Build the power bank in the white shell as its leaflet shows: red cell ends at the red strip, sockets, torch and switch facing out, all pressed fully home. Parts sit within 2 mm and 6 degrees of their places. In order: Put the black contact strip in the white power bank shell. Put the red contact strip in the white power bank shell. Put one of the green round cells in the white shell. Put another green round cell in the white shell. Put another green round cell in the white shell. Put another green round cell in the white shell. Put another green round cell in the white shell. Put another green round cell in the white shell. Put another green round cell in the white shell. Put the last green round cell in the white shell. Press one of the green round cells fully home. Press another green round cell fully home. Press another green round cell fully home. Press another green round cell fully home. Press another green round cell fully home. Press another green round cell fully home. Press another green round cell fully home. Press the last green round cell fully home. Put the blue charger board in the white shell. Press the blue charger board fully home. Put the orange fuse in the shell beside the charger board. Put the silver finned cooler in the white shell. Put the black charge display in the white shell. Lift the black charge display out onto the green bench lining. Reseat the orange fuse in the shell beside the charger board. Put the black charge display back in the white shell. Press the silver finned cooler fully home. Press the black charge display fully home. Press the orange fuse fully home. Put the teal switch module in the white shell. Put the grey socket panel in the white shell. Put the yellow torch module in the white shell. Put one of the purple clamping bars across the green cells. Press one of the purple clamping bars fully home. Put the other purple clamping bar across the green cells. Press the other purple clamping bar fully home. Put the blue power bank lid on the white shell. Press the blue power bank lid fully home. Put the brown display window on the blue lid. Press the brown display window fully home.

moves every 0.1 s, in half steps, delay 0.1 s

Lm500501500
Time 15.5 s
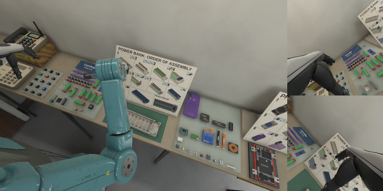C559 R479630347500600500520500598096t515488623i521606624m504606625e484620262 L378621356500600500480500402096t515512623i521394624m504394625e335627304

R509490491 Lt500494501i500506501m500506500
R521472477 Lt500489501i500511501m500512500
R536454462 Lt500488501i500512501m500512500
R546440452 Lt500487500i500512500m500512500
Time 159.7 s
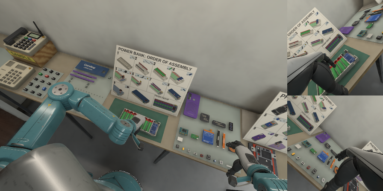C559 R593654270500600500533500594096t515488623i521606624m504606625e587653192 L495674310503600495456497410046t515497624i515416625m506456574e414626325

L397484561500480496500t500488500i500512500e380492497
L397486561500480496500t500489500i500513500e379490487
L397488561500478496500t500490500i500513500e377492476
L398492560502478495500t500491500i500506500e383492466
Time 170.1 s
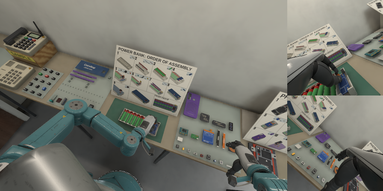C559 R594654270500600500533500594096t515488623i521606624m504606625e587653192 L521680315539589526469539413004t515467624i516439625m507456574e429647317

L444472515497512506500e435472527
L415476524494516510500i500498500e400468530
L397474529493520513500e375458525
L388476532492522514500e358452512
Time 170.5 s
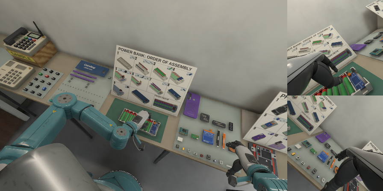C559 R593654270500600500533500594096t515488623i521606624m504606625e587653192 L504673320535592518457533416010t515471624i515436625m507457574e410639322

L385478531492522514500e352448497
L385482531493524516500e353446478
L385486531495524516500e358448462
L385490531495524516500e365450446
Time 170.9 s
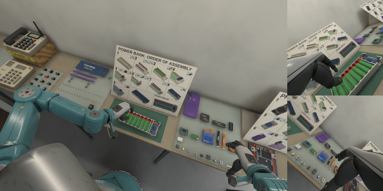C559 R593654270500600500533500594096t515488623i521606624m504606625e587653192 L482670325528596509442525422010t515471624i515436625m507457574e378628318

L385498531495524516500e379458434
L385504531495524516500e393466426
L385508531497524515500e410474424
L387512530498524517500
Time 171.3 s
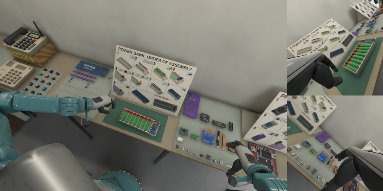C559 R593654269500600500533500594096t515488623i521606624m504606625e587653192 L457670331518598503427515434010t515471624i515436625m507457574e355621303

L387518530500524516500
L388522529500524516500
L392522527500524516500
L412520523501522513500
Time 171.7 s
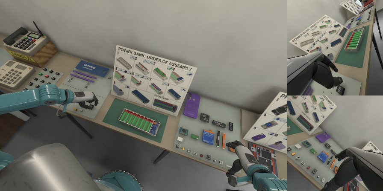C559 R593654269500600500533500594096t515488623i521606624m504606625e587653192 L432673337507600500415506447010t515471624i515436625m507457574e344620289

L436516517501516511500
L464508509
L486502503500502504500
hold
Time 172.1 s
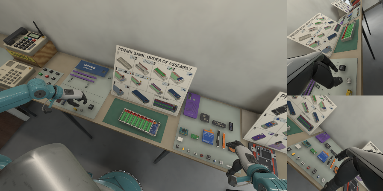C559 R593654269500600500533500594096t515488623i521606624m504606625e587653192 L420676340501600500411501455010t515471624i515436625m507457574e342619286

hold
hold
hold
hold
L501496497500522500500
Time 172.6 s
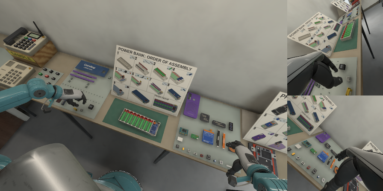C559 R593654270500600500533500594096t515488623i521606624m504606625e587653192 L420676340500600500411501455010t515471624i515436625m507457574e343619286

L502492495500544500500
L501490493500558500500
L501490493500568500500
L501488493500572500500
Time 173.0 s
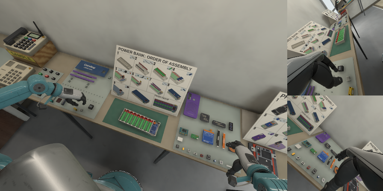C559 R593654270500600500533500594096t515488623i521606624m504606625e587653192 L420674339501600500401501487010t515471624i515436625m507457574e345620291

L501490493500572500500e531496544
L500492491500574500500
L500494491500574500500
L500498491498572501500
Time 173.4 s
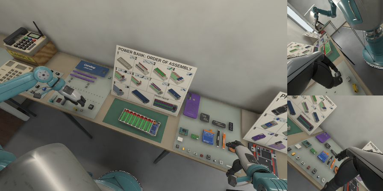C559 R593654270500600500533500594096t515488623i521606624m504606625e587653192 L420672337501600500409501541010t515471624i515436625m507457574e352620300

L501502493499572503500
L502504492500574500500
L502506492500574500500e546498539
L500508491501572502500
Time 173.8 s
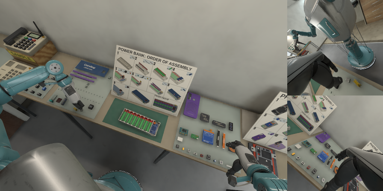C559 R593654270500600500533500594096t515488623i521606624m504606625e587653192 L420673335501600499443502582010t515471624i515436625m507457574e362620309

L500508491501572502500
L501512490500572500500
L501512493500570500500e539500524
L502512495501558502500
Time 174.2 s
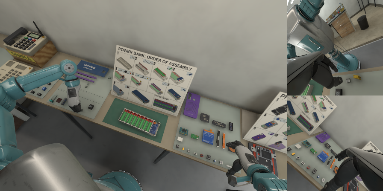C559 R593654270500600500533500594096t515488623i521606624m504606625e587653192 L420675333501600499493501600010t515471624i515436625m507457574e370621315

L502508495501544502500
L500506496500524500500
L499502498500508500500
hold
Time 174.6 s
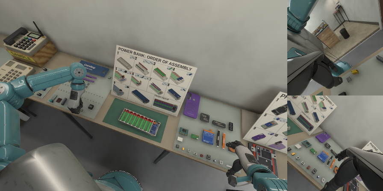C559 R593654270500600500533500594096t515488623i521606624m504606625e587653192 L420676333500600499520501598010t515471624i515436625m507457574e373621316

hold
hold
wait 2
L494514510500502500500
L490528519500504500500
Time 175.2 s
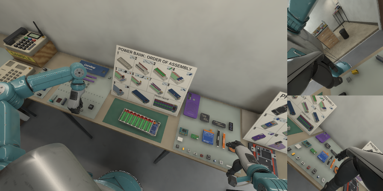C559 R593654269500600500533500594096t515488623i521606624m504606625e587653192 L420677333500600499520501598010t515471624i515436625m507457574e373621316

L491538516
L494538510
L497532504
L500524500
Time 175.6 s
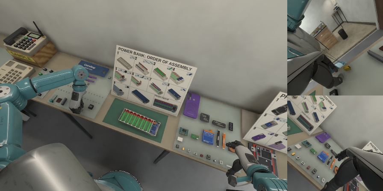C559 R593654270500600500533500594096t515488623i521606624m504606625e587653192 L419685336500600499522501598010t515471624i515436625m507457574e375625317

L500514500
hold
Lt500495500i500504500
hold
hold
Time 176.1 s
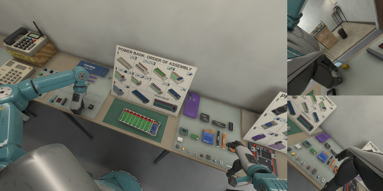C559 R594654269500600500533500594096t515488623i521606624m504606625e587653192 L419686336500600500522500598008t515470625i515437625m507457574e375625317

Lt500494500i500505500
Lt500494500i500504500
Lt500494499i500505500
Lt500492499i501505500
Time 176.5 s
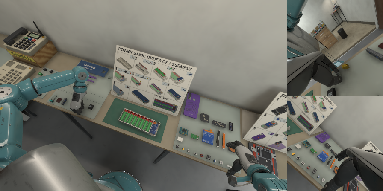C559 R594654269500600500533500594096t515488623i521606624m504606625e587653192 L419686336500600500522500598004t515468625i516442626m507457574e375625317

Lt500493498i500503499
Lt501490497i501506497m500500498
Lt501490497m500500497
Lt501489497i501507498m500500497
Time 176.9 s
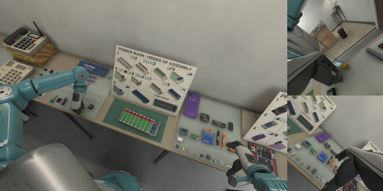C559 R594654269500600500533500594096t515488623i521606624m504606625e587653192 L419686336500600500522500598002t515467625i516443625m507457572e375625317

Lm500500497
Lm500500497
Lm500500497
hold
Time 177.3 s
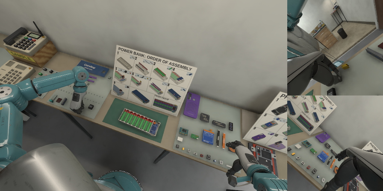C559 R594654269500600500533500594096t515488623i521606624m504606625e587653192 L419686336500600500522500598002t515467625i516443625m507456569e375625317

L499494498m500500497
L499476498
L507460496500494500500e498478501
L519460494500484500500m500499498
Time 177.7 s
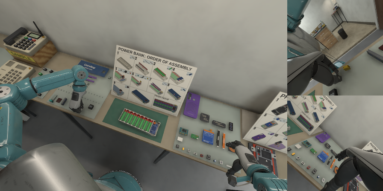C559 R593654270500600500533500594096t515488623i521606624m504606625e587653192 L419681336500600500520500598002t515466625i516443626m507456566e374623317

L538468490503468501500
L559476483506450499500
L574480477509436500500
L582480475509430500500
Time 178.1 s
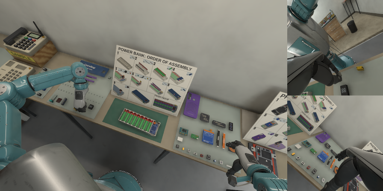C559 R593654270500600500533500594096t515488623i521606624m504606625e587653192 L431676332499600504487496599002t515466625i516443626m507455564e374621317

L585482476508426502500e500486500
L587482475508426502500
L589484474508426502500
L589488476507424505500
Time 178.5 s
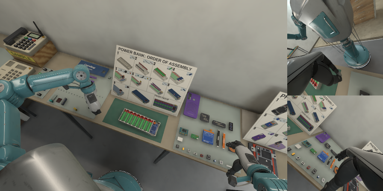C559 R593654269500600500533500594096t515488623i521606624m504606625e587653192 L449672328492599509438489578002t515466625i516443626m507455564e375618317

L589490476507424505500e527478512
L589492476506426506500e538470516
L589496476506426506500
L589500479504426507500
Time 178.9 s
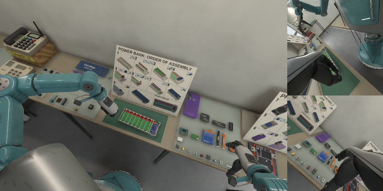C559 R593654269500600500533500594096t515488623i521606624m504606625e587653192 L467670323482598506407481533002t515466625i516443626m507455564e384613321

L589502479502426508500
L589506479502426508500
L589508479502424508500
L589510479500424509500e613474502
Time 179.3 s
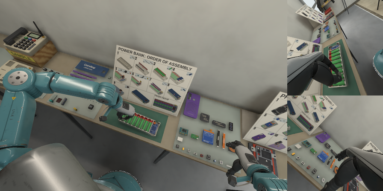C559 R593654270500600500533500594096t515488623i521606624m504606625e587653192 L486671318475597494406474480002t515466625i516443626m507455564e403607324

L588514481498426508500e615480494
L588516481498426508500e613490486
L585518481495426507500e616502478
L584518479495426507500
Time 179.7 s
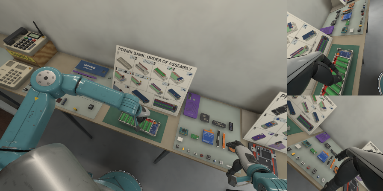C559 R593654269500600500533500594096t515488623i521606624m504606625e587653192 L504674313476594477432467435002t515466625i516443626m507455564e428605322

L574518482496434505500
L560514485496446502500e570526473
L540510490496464502500e543534483
L518504495498484501500e521528493
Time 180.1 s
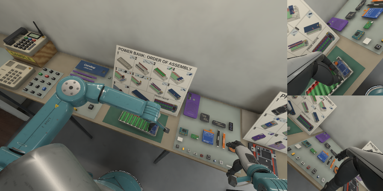C559 R594654269500600500533500594096t515488623i521606624m504606625e587653192 L518677309484592465464462415002t515466625i516443626m507455564e444610316

L504502500e504516500
L500500500502500499500
hold
hold
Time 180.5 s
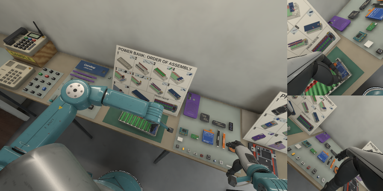C559 R593654269500600500533500594096t515488623i521606624m504606625e587653192 L518677309485593465465462414002t515466625i516443626m507455564e445612316

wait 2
L500508500
L499516498e501524502
L499520498e499530503
L499520498e496526502
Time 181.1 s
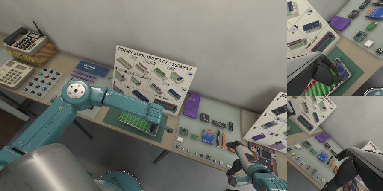C559 R593654269500600500533500594096t515488623i521606624m504606625e587653192 L518680309485593465465462414002t515466625i516443626m507455564e445616316

L499514498e498522501
L499510498t501493498i501506498e498518501
L500506500t500498499i500502499e498512501
Lt500501500i500499500
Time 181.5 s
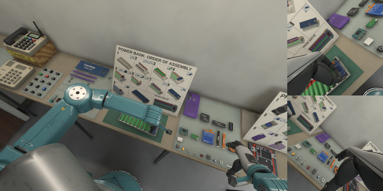C559 R593654269500600500533500594096t515488623i521606624m504606625e587653192 L518682309485593465465462414002t515466625i516442626m507455564e444620317

Lt500501500i500499500
Lt500502500i500498500
Lt500502500i500498500
Lt500505500i499494500m500500502
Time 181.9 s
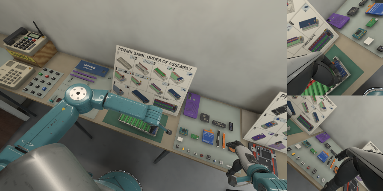C559 R593654270500600500533500594096t515488623i521606624m504606625e587653192 L518682309485593465465462414006t515468625i516440626m507455564e444620317

Lt500503500i499495500m500501505
Li499497500m500500504
Lt501499500m499501506
Lm499500505
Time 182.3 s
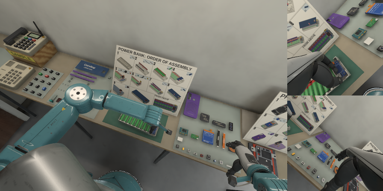C559 R593654270500600500533500594096t515488623i521606624m504606625e587653192 L518682309485593465465462414011t515471625i515436626m507456569e444620317

Lm500501504
Lm500500502
hold
Lm500500501
L500498500
L496480502e495500503
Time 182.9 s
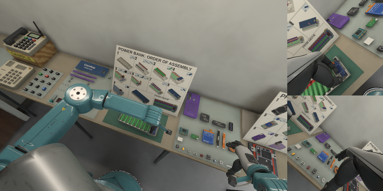C559 R593654270500600500533500594096t515488623i521606624m504606625e587653192 L518682309485593465465462414009t515470625i515436626m506457574e444620317

L491462505502504499500t500501500i500499500e488500507
L470464512504516498500t500505500i500496500
L447472520507528496500
L423474531509540495500
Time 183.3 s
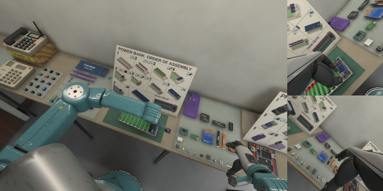C559 R594654269500600500533500594096t515488623i521606624m504606625e587653192 L514676310484594469458465416013t515473625i515434626m507457574e437619320

L405472539510550492500
L393474543509556491500
L391478542509558491500e354494512
L389486543508558489500e349500496
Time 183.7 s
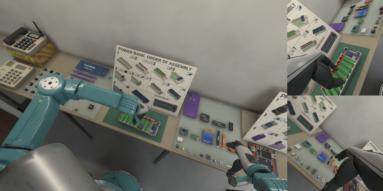C559 R593654270500600500533500594096t515488623i521606624m504606625e587653192 L490670320481597485424476439016t515475625i515432626m507457574e408617325

L389490543507558487500e352508481
L387498544505558488500e358516466
L388504545504558486500e372518454
L388514545502558487500
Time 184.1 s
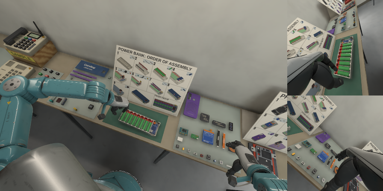C559 R593654270500600500533500594096t515488623i521606624m504606625e587653192 L466669330487599497404486476016t515475625i515432626m507457574e378620318

L388518545502558487500
L389524547499558487500
L394526544499556487500
L415522535499546489500
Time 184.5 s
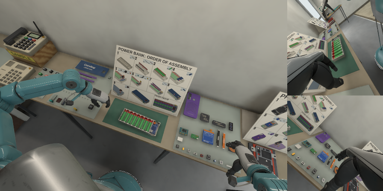C559 R593654269500600500533500594096t515488623i521606624m504606625e587653192 L446673338496600500401496512016t515475625i515432626m507457574e361624308

L439516526498534492500
L467510516498520496500
hold
hold
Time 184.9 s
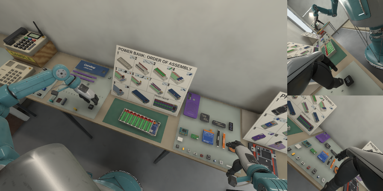C559 R593654270500600500533500594096t515488623i521606624m504606625e587653192 L435676343502600499406502533016t515475625i515432626m507457574e360626307

L500500500
hold
hold
hold
L488512495500496500500
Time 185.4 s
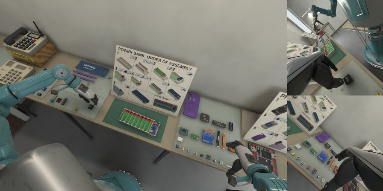C559 R593654270500600500533500594096t515488623i521606624m504606625e587653192 L435676343501600499406501533016t515475625i515432626m507457574e360626307

L477526492503494501500
L480534493
L489536497500498500500
L497532499
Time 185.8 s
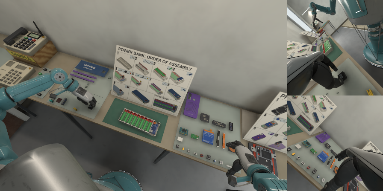C559 R593654269500600500533500594096t515488623i521606624m504606625e587653192 L431683342501600500405501530016t515475625i515432626m507457574e357627304

L500524500
L500512500
L500504500
Lt500500499
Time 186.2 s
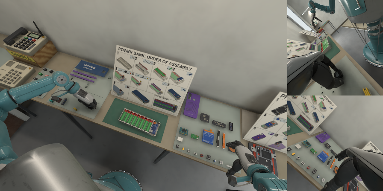C559 R593654269500600500533500594096t515488623i521606624m504606625e587653192 L431686342501600500405501530016t515475625i515432626m507457574e358629304

Lt500492500i501507500
Lt500493500
Li501507500
Lt500498499i500504499
Lt500495498i500507498m500500499
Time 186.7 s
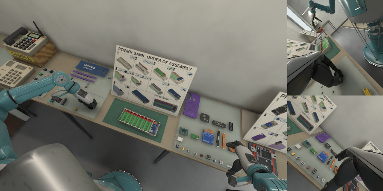C559 R594654269500600500533500594096t515488623i521606624m504606625e587653192 L431686342501600500405501530009t515470625i516436626m507457574e358629304

Lt501492498i501509497m500500497
Lt500492498
Lm500500497
Lm500500497
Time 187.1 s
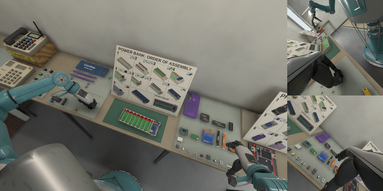C559 R593654270500600500533500594096t515488623i521606624m504606625e587653192 L431686342501600500405501530008t515470625i516438626m507457571e358629304

Lm500500497
hold
L500490500m500500497
L500470500e499484503
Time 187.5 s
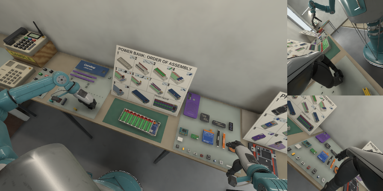C559 R593654270500600500533500594096t515488623i521606624m504606625e587653192 L431685342501600500405501530008t515470624i516438626m507456568e358628304

L510458497
L523460492501500502500t501492498m500499498
L546466484503502505500
L572472477502502508500
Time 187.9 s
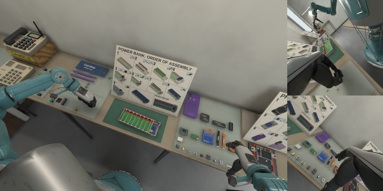C559 R593654269500600500533500594096t515488623i521606624m504606625e587653192 L438676339498600501405498530009t515470624i516438626m507455565e359625306

L592476468502500508500
L605476463505500509500e564486547
L611478462505502509500e580482550
L613480461503502510500e593484549
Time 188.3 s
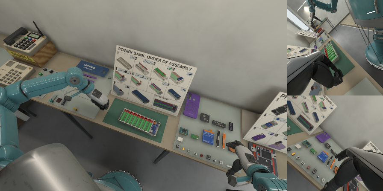C559 R593654269500600500533500594096t515488623i521606624m504606625e587653192 L457672333492600504405491531009t515470624i516438626m507455565e373623316

L613486461503502510500e599486544
L613492461505502509500e609486536
L613498461505502509500e616486528
L612504459505502509500
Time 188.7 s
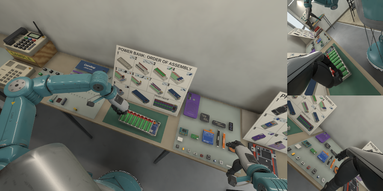C559 R593654270500600500533500594096t515488623i521606624m504606625e587653192 L481670325484599506407483532009t515470624i516438626m507455565e397620324

L613510461505502509500
L613514461505502509500
L612520459507502508500e626496484
L610524460507502508500e622498472
